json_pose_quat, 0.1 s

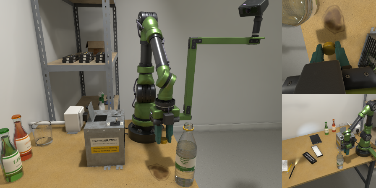R 229 43 110, 0 0 -100, 17 -99 0, 30. Camera 815 -86 467, -95 7 -30, 8 100 0
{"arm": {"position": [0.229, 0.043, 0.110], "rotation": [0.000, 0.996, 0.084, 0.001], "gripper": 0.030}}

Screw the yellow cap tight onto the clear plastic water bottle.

{"arm": {"position": [0.225, 0.039, 0.138], "rotation": [0.000, 0.986, 0.166, 0.001], "gripper": 0.000}}
